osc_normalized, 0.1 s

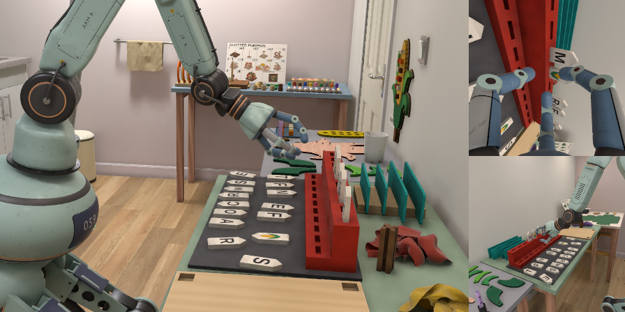R 523 80 885, 84 -7 -54, 44 -49 75, 39, tips 0 -27 146, 24 14 146, -24 14 146. Base. Camera 527 -1133 1204, -12 95 -27, 99 13 2

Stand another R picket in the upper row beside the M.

[-0.080, 0.004, -0.018, 0.215, 0.021, -0.168, 0.45, 0.000, 0.000, 0.000, 0.000, 0.000, 0.000, 0.000, 0.000, 0.000, 0.000, 0.000, 0.000]
